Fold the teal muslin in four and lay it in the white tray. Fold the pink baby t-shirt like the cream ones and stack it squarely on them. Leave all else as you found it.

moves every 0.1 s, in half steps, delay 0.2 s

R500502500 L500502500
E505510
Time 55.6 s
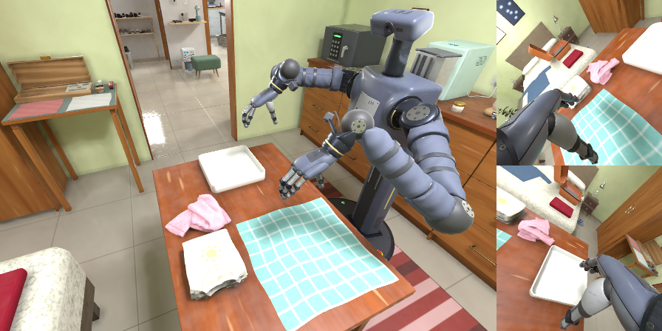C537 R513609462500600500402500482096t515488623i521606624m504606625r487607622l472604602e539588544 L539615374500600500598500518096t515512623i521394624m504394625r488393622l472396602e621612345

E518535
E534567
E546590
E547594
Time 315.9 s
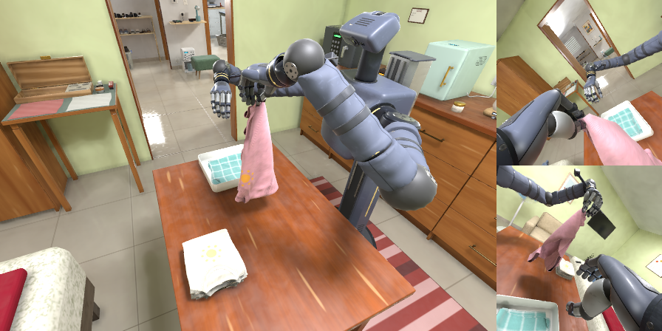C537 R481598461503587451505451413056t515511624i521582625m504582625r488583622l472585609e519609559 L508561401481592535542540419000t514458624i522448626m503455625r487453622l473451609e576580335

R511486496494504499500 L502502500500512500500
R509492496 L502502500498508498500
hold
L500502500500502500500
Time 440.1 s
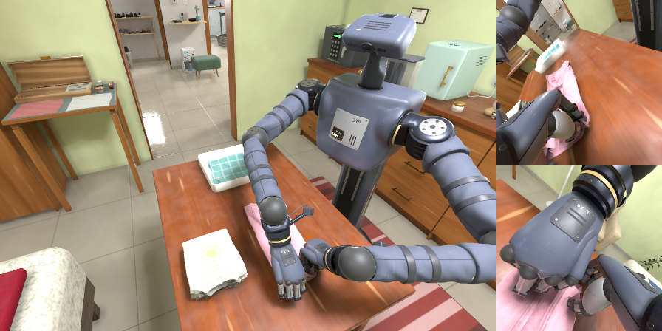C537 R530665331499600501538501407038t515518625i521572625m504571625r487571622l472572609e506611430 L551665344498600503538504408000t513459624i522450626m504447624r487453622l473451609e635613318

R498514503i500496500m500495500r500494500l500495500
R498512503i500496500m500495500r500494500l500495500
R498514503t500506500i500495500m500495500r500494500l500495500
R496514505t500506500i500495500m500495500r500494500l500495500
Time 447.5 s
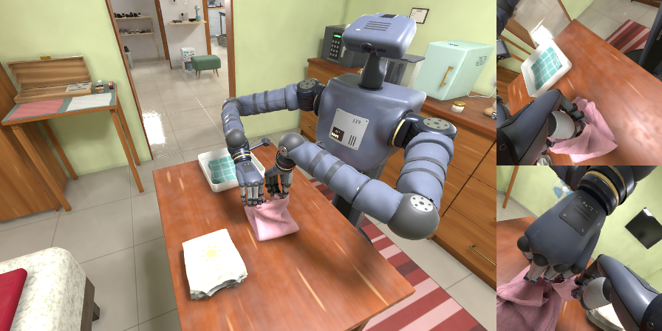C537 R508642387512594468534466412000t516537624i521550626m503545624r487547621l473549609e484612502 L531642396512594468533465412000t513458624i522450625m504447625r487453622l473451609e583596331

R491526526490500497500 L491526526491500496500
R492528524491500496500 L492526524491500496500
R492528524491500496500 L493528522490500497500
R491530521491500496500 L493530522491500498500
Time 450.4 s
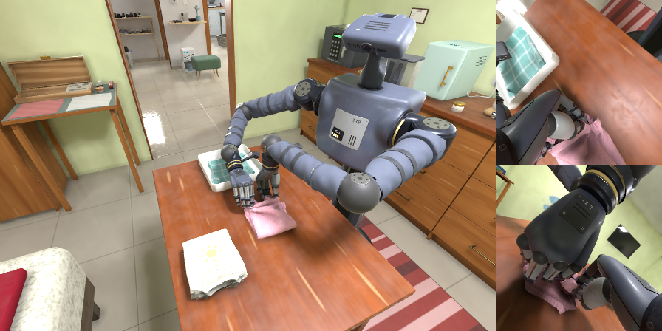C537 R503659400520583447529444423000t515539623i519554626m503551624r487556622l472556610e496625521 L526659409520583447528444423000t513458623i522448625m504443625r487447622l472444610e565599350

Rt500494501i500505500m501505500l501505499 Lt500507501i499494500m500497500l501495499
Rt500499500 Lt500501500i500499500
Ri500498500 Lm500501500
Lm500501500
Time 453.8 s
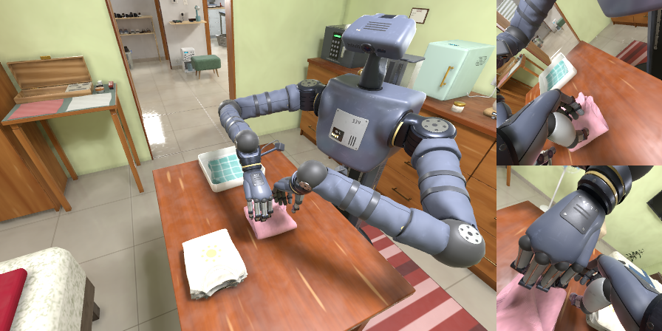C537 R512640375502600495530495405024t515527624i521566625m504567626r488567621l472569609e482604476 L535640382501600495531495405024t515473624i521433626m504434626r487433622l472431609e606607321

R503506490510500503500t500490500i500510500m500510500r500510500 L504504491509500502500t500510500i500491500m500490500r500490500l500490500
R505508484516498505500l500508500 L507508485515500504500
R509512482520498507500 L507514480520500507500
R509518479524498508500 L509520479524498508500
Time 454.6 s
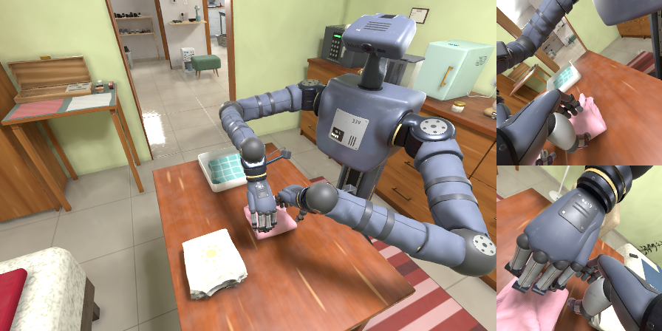C537 R514645370494598517530518407044t515518624i521576625m504577626r488577621l472579609e486600458 L537645377495598517531518407044t515483624i521424626m504424626r487424622l472421609e619616320

R502534494522500507500 L504536495521500506500
R501542498518500506500e515496467 L501542498516500505500
R500546500512500504500e510500480 L499546502514500505500
R500544503508500503500 L499546502510500503500
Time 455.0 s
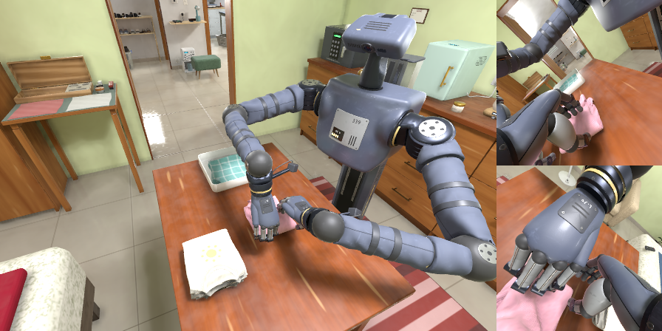C537 R514651368489593534530536411044t515518624i521576625m504577626r488577621l472579609e490599448 L538651376489594533530535411044t515483624i521424626m504424626r487424622l472421609e624623322

R500542503508500503500 L500540503509500502500
R500532503506500502500 L500532503
R500524503 L500524503503500502500
R499512502502500501500 L500514503502500501500
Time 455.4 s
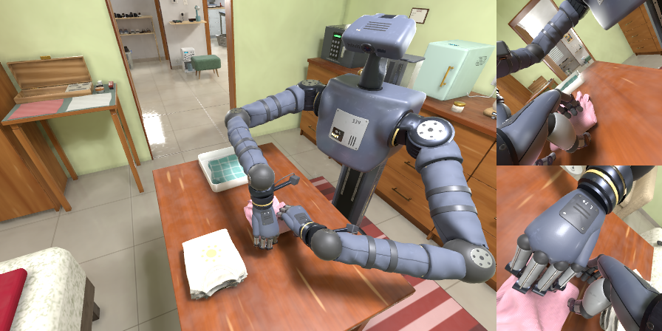C537 R514660369486590540529543414044t515518624i521576625m504577626r488577621l472579609e492602446 L538660377487591540529542414044t515483624i521424626m504424626r487424622l472421609e625628324

hold
hold
hold
Rt500501500m500499500l500498500 Lt500498500i500501500m500501500r500501500l500502500
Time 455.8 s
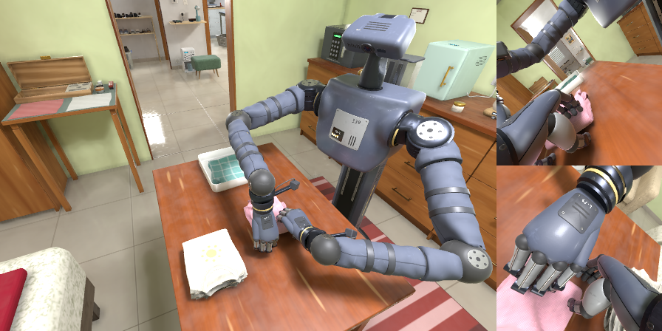C537 R514662369486590542528544415044t515518624i521576625m504577626r488577621l472579609e492602446 L538662377486590541529543415044t515483624i521424626m504424626r487424622l472421609e626629325

R500502503t500505500i500495500m500494500r500496500l500494500 L499502502t500494500i500506500m500506500r500506500l500506500
R499504504 L498504503l500506500
R498506506t500504500m500494500r500496500l500494500 L498504506t500495500i500506500m500506500r500506500l500506500
R498506506t500504500i500496500m500494500r500496500l500494500 L498504506t500496500i500506500m500506500r500506500l500506500
R498504506i500496500m500494500r500496500l500495500 L498504506t500496500i500506500m500506500r500506500l500505500
R499504504t500503500i500496500m500494499r500496500l500495500 L499506504t500496500i500506500m500506500r500506500l500505500
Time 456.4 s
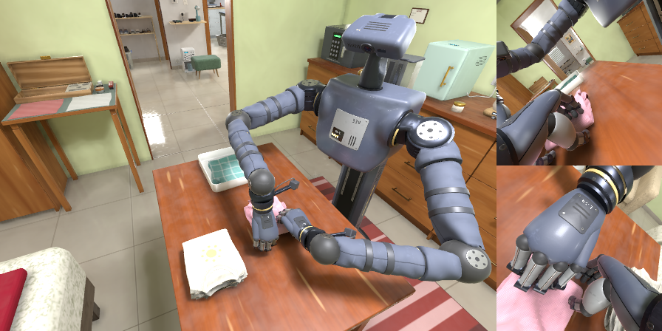C537 R514663370486590541528544415033t515522624i521571625m504570626r488573621l472571609e492603447 L537662378486590541529543415031t515476624i521431626m504430626r487430622l472428609e625629325

R499504504t500504500i500496500m500494499r500496500l500495500 L499506504t500496500i500506500m500506500r500506500l500505500
R499504504i500496500m500495500r500496500l500495500 L499504504t500496500i500506500m500506500r500506500l500505500
R498504506t500504500i500496500m500496500r500496500l500495500 L498504506t500495500i500506500m500506500r500506500l500505500
R498504506t500504500i500496500m500496500r500496500l500495500 L498506506t500495500i500507500m500506500r500506500l500504500
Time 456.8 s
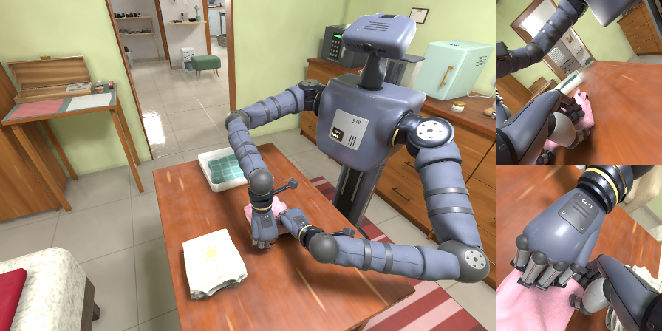C537 R514663371486590541528544415023t515527624i521566625m504562625r488567621l472565609e491603447 L537663379486590541529543415019t515472624i521438626m504438626r487438622l472435609e625630325

R498504506t500504500i500496500m500495500r500496500l500495500 L499506504t500495500i500507499m500507499r500506500l500505500
R499506504t500504500i500495500m500495500r500496500l501495500 L499506504t500494500i500508499m500507499r500506500l500505500
R499506504t500505500i500495500m500495500r500496500l501495500 L498506506t500494500i500508499m500507499r500506499l500505500
R498504506t500505500i500495500m500494500r500496500l500495500 L498506506t500493499m500507499r500507499l500505500
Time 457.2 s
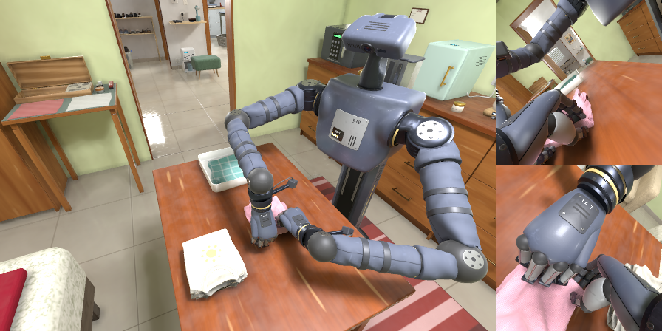C537 R513663372486590541528544415014t515530624i521561625m504557625r488562621l472558609e491603449 L537663380486590541529543415008t515468625i521445626m504444626r487445622l472441609e624630325

R498504506t500506500i500494500m500494500r500496500l500495500 L498506506t500497499i499507498m501507499l500505500
R498506506t499507499i500494499m500493499r500496500l500495500 L498508506t500488497i499507498m501504498l501506500
Rt499507499i500493499m500494499r500496500l500496500 Lt502474491i498514495m501507496
Ri499493499r500496500 Lt504461483i497520491m501510494
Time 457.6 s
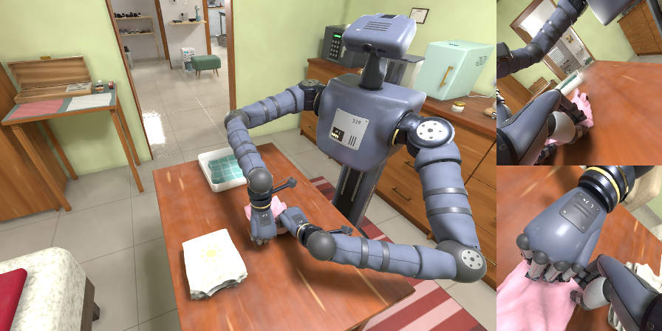C537 R513664373486590541528544415006t516534625i521556626m504552626r488557621l472552609e490603450 L536663381486590541529543415005t515469626i522449626m504448627r487451622l472447609e624631326

Rt499504499r500496500 Lt505459479i497522489m501512493l500501500
Ri499493498r500496500 Lt505459479
Rt501519494i499491496m501494497r500494500
Rt503533487i499485493m501490495
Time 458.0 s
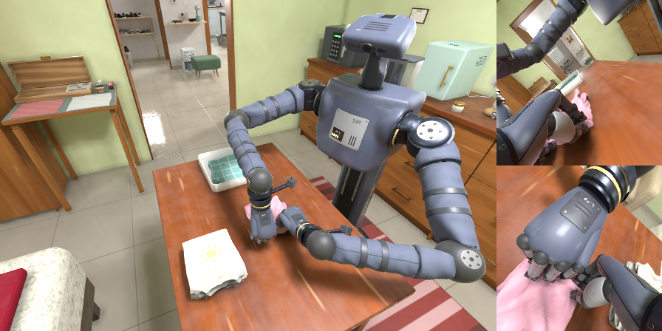C537 R513664374486590541528544415004t515532626i521553626m504550627r488552621l472549609e490603450 L536663381486590541528543415002t515465625i522449626m504448626r487452622l473451609e624631326

Rt505542479i498479490m501487493
hold
Ri496479490
hold
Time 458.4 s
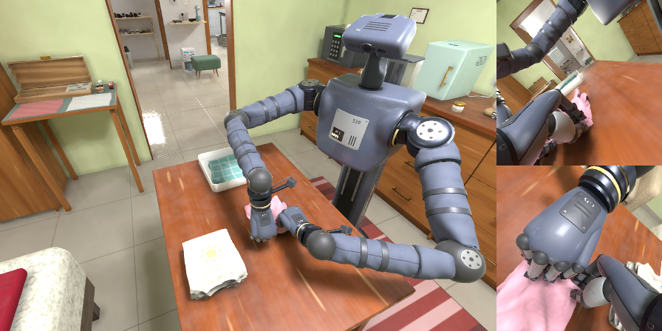C537 R513664374486590541528544415001t517535625i522553626m505550627r488547621l472549609e490603450 L536663381486590541528543415002t516464625i521448626m504448626r487452622l472451609e624631326

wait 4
R497504500
hold
hold
hold
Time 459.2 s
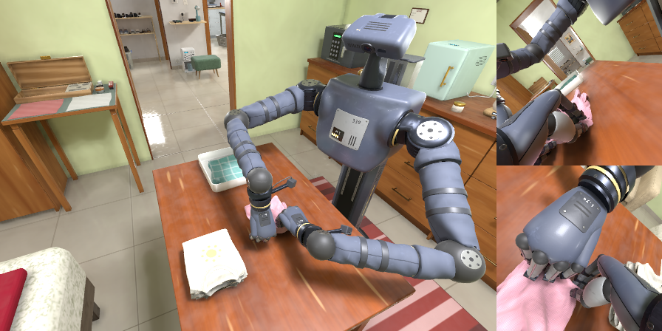C537 R513664374486590541528544415001t517535625i523552626m508550627r488547621l472549609e490603450 L536663381486590541528543415002t516464625i521448626m504448626r487452622l472451609e624631326

R499496502498500499500 L500502503498500499500
R499488502497500498500 L500494503497500498500
R498478503494500498500 L499486504495500496500
R498470506492500497500 L497476508492500497500t505461480e488472489
R497464508488500496500 L496468512490498497500
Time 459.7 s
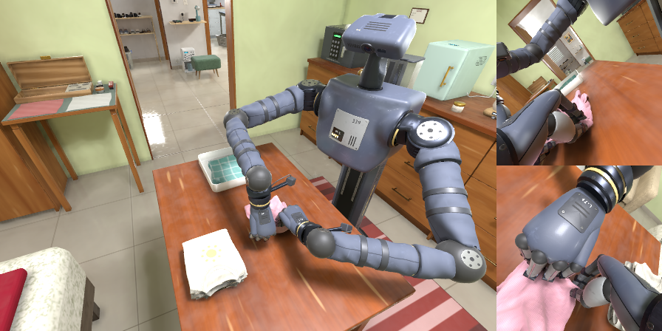C537 R513662374487591539529541414001t517535625i523552626m508551627r488547621l472549609e489603451 L536662382487591539529541414001t515464625i521448626m504448626r487452622l472451609e623629325

R496460512486498495500 L496464512486498495500
R496460515486498495500 L496460515485500493500m501513494
R493460515485500496500 L495458516484500495500
R493462515484500495500 L495460516485498496500
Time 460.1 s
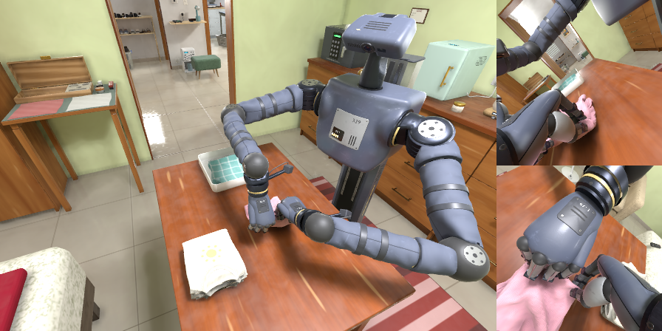C537 R512653376490595531531532411001t517535625i523553626m508551627r488547621l472549609e486600458 L535654384490595531531532410001t516464625i521448626m506448626r487452622l472451609e619623323

R495462516485498493500 L496460515485498496500
R495462516485498493500e487482543 L495460516484498495500
R493460515484498495500e488484542 L494460518483498492500e461454495
R494462518484498495500t503539480e491490541 L494462518483498492500e460448497
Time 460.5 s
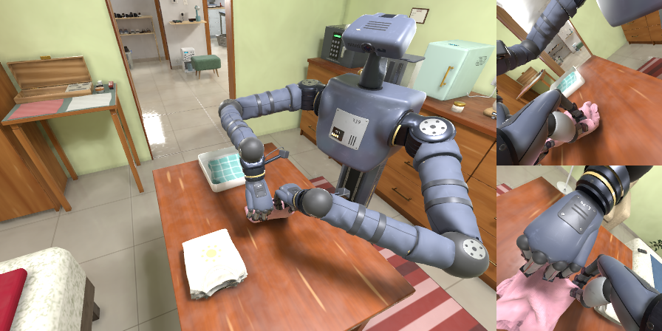C537 R511644379494598519533520408001t517536625i523553626m508551627r488547621l472549609e483599467 L534645387493598519533520408001t516465625i521449626m509448626r487452622l473451609e613616321

R495462516483498492500 L494462518484500495500e462454501
R495462514483500492500 L495462516484500495500
R494462511484500495500 L495460514484498495500
R494462508485498496500 L494460508484498495500
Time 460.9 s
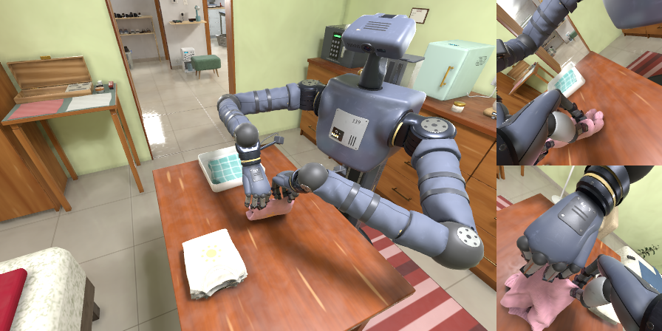C537 R510636382498600506534507406001t517536625i523553626m508551627r488547621l472549609e481598476 L533636390498600507534507406001t516465625i521449626m509448626r487452622l472451609e605607322

R495460504486498495500 L496460505485498496500
R497460500488498496500 L497460500487498497500
R496462499488498499500 L496460499490500497500
R495460496488498499500 L494460498490500497500
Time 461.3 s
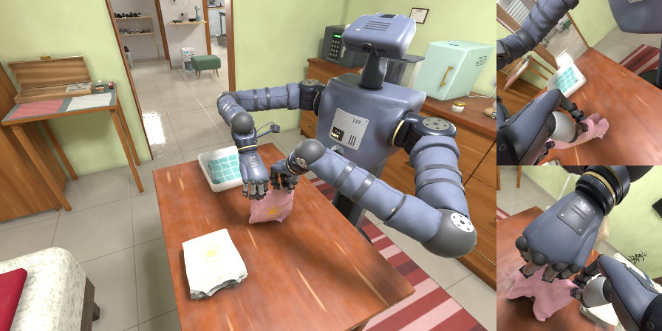C537 R509627382501600496535496406001t517536625i523553626m508551628r488547621l472549609e481597482 L532628391501600496535496407001t516465625i521449626m509448626r487452622l472451609e599599323

R495462496490500497500 L494462498488498499500
R495466496491500498500 L495466496490498500500
R496472495491498498500 L498470496491498498500
R496478495 L498478496494500498500e491468506
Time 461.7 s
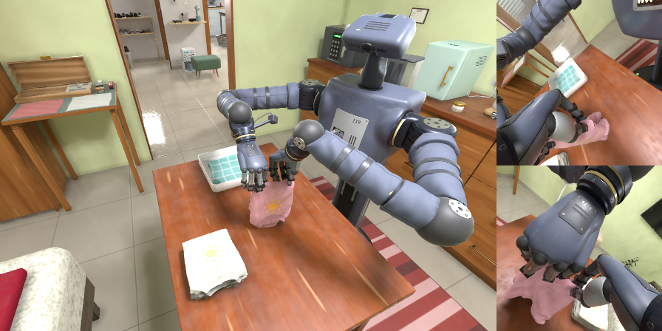C537 R508619381502599488536488407001t517536625i523553626m508551628r488547621l472549609e481596483 L531619390502599488536488407001t516465625i521449626m509449626r487452622l472451609e595592324

R498488496496500499500 L498488496496500499500
R500494497 L498496499
L500500500
hold
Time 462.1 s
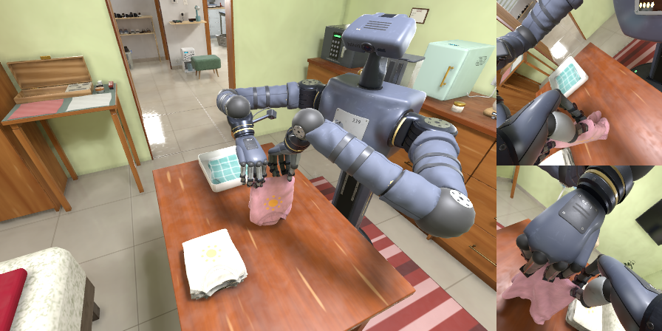C537 R508615380503599485536485408001t517536625i523553626m508551628r488547621l472549609e481595483 L531615389503599485536485408001t516465625i521449626m509449626r487452622l472451609e593588325

hold
hold
hold
hold
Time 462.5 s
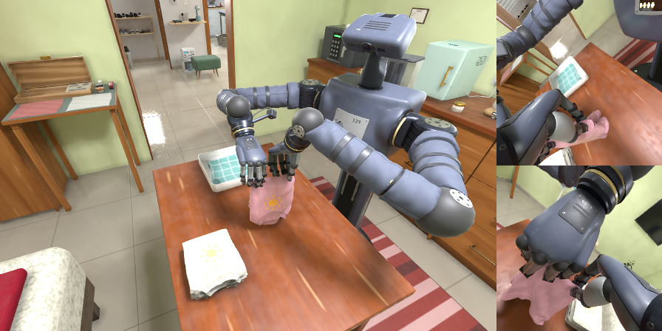C537 R508615380503599485536485408001t517536625i523553626m508551628r488547621l472549609e481595483 L531615389503599485536485408001t516465625i521449626m509449626r487452622l472451609e593588325

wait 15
L501502498
R500500490 L500500490
R497498478497500500500 L499496479497500500500
R495494464494500501500 L497494465494500501500
R494492455492500501500 L492492454492500501500
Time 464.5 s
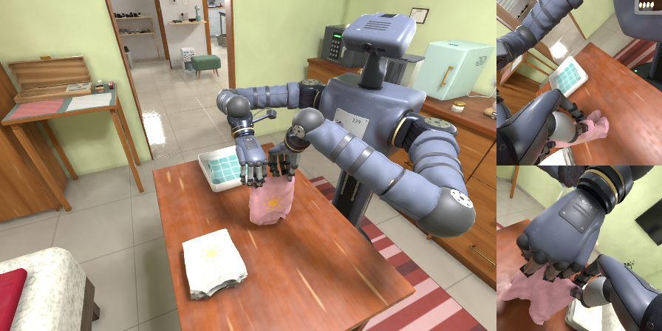C537 R508614379503599485536485408001t517536625i523553626m508551628r488547621l472549609e481595481 L531615388503599485536485408001t516465625i521449626m509449626r487452622l472451609e594588325

R492492448490502503500 L490490447492500501500
R489492442490502503500e505488454 L489490442490500503500
R489494439492500501500e507488455 L488492440490502503500e510480497
R488494440490500503500 L488492440490502500500
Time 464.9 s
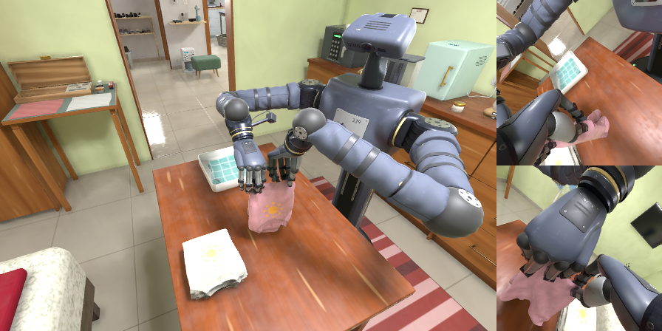C537 R506613368502598479536480409001t517536625i523553626m508551628r488547621l472549609e482595473 L529613378502598479536480409001t516465625i521449626m509449626r487452622l472451609e597586323

R485496441489502502500 L486492442490500503500
R484498442489502502500 L485498443490500503500
R484500442490500503500 L484498442490500503500
R482502444490500503500 L482500441489502502500
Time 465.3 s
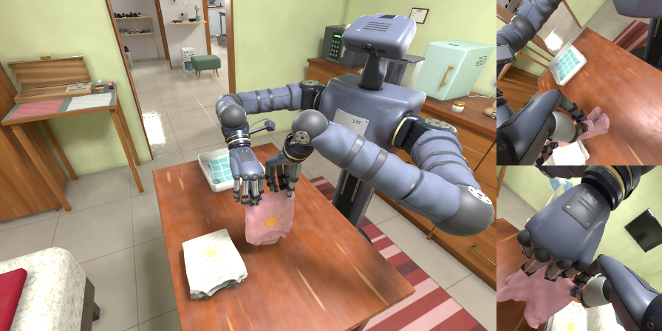C537 R503611355501596472535474410001t517536625i523553626m508552628r488547621l472549609e484595463 L526611364500596473536474410001t516465625i521449626m509449626r487452622l472451609e599584323

R482502441490502503500 L480502440489502502500
R479502439489504504500 L480504440490502503500
R477504437489504504500 L480506440489502504500
R477508437488502503500 L479506439489502504500
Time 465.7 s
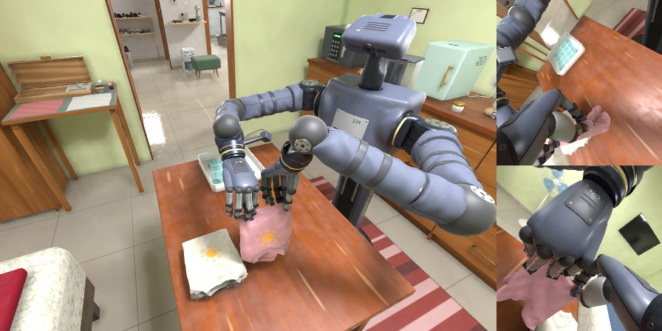C537 R499611342499594466535469412001t517537625i523553626m508552628r488547621l472549609e487596454 L522611351499594466535468412001t516465625i521449626m509449626r487452622l472451609e599584323

R476508439488502503500 L475506441489502504500
R474510442489502504500 L472508444489502504500e491486506
R472508448488502506500 L472510448488502503500
R470510454488504506500 L470510454486502505500
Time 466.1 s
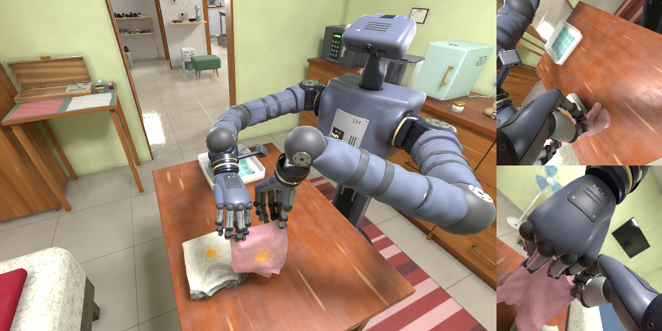C537 R494612329497591459535463414001t517537625i523553626m508552628r488547621l472549609e493598443 L517612338496591459535463414001t516465625i521449626m509449626r487452622l472451609e597583323

R463514462489504504500 L466514462489502504500
R461516468490504503500 L461516468491502506500m496512493
R458524473492504504500 L458524473492504504500
R455532476491504506500m497485491 L456530479492504504500
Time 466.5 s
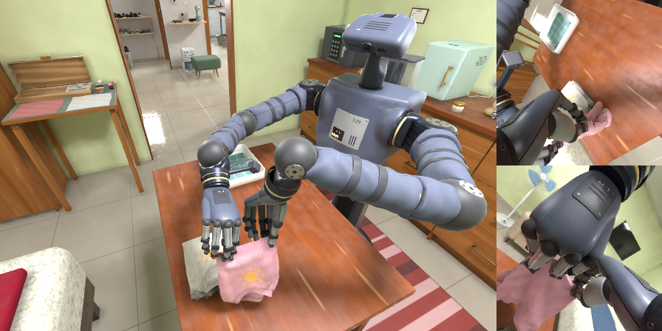C537 R487614319493588452534457416001t517537625i523553626m508552628r488547621l472549609e499600435 L510614328493588453534457416001t516465625i521449626m508448626r487452622l472451609e593583326

R457534480492502504500e527496471 L458534483492502504500
R462532484493502502500e526484469 L463532486492502504500
R472524491495502504500e517482478 L472526491
R481516495e517488485 L482516497496502502500
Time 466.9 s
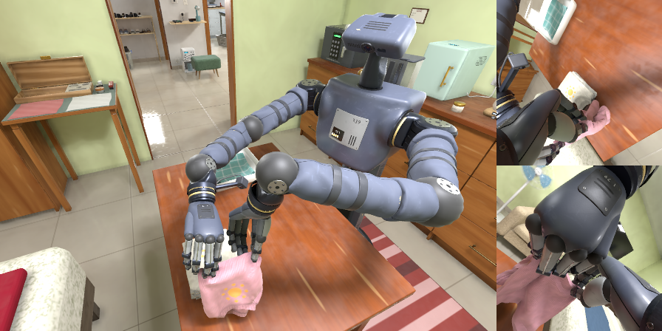C537 R478620314490585448534453418001t517537625i523554626m506553628r488547621l472549609e505599429 L501620323490585448534454418001t515465625i521449626m501449626r487452622l472451609e586585329

R490508497498502503500e507494490 L491508498
hold
hold
hold
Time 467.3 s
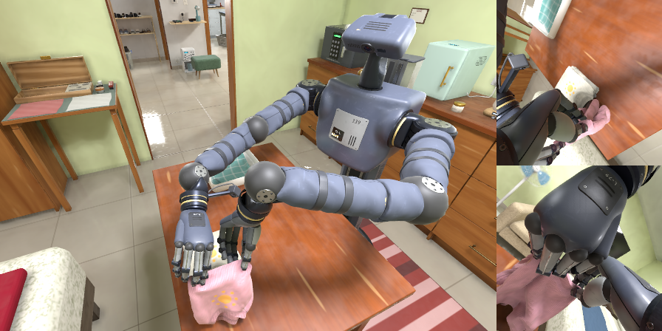C537 R475622312488583446534452419001t517537625i523554626m506553628r488547621l472549609e506599427 L498623322489583446533452419001t515465625i521449626m501449626r487452622l472451609e584586331

hold
hold
hold
hold
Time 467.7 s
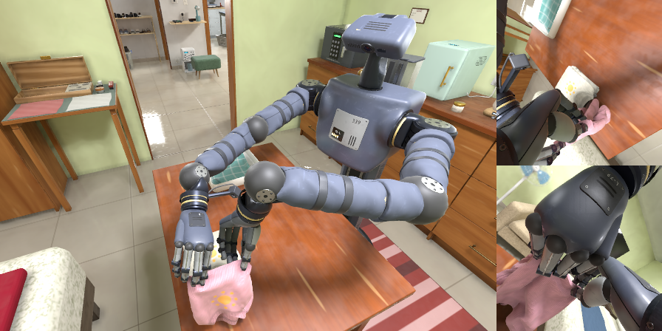C537 R475622312488583446534452419001t517537625i523554626m506553628r488547621l472549609e506599427 L498622322489583446533452419001t515465625i521449626m501449626r487452622l472451609e584586331

hold
hold
hold
hold
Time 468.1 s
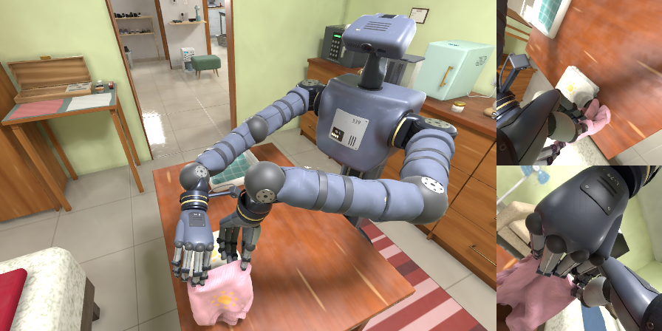C537 R475622312488583446534452419001t517537625i523554626m506553628r488547621l472549609e506599427 L498622322489583446533452419001t515465625i521449626m501449626r487452622l472451609e584586331

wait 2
R500508500 L502506501499500502500
R501512498497500500500 L503512500496500502500
R502518497494502501500 L502518497495502504500
R501522498494502501500 L502520497495502504500
R499524502494502501500 L502522501494502501500
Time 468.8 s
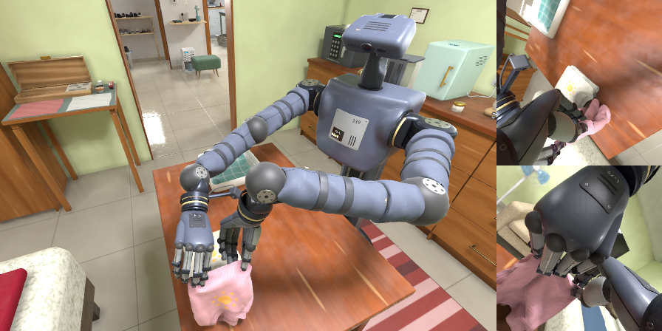C537 R475624312488582445534451419001t517537625i523554626m506553628r488547621l472549609e506601428 L498624322488582445533451420001t515465625i521449626m501449626r487452622l472451609e585587330

R497524508496500499500 L500524507496500499500
R493520515497500498500 L495520516497500498500
R493516520498498496500 L491514521497498498500
R490510523498498496500e479504524 L490508523498498496500e485488513
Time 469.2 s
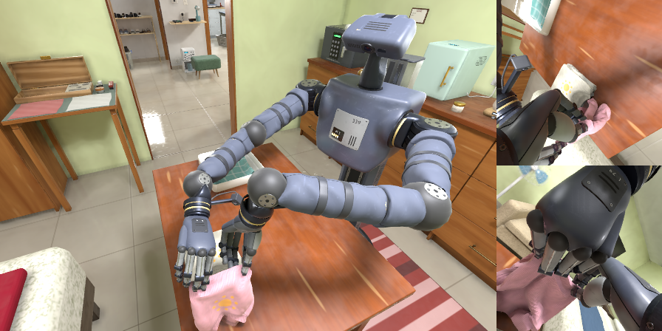C537 R475628313487581442533448421001t516537625i523554626m506553628r488547621l472549609e504606431 L498628322487580442533448421001t515465625i521449626m501449626r487452622l472451609e585589330

R490506523501498496500 L490504523501498496500
R489502524501498496500 L490502523
R490502523 L492502524501498498500
R490502523501498498500 L491502526502496497500
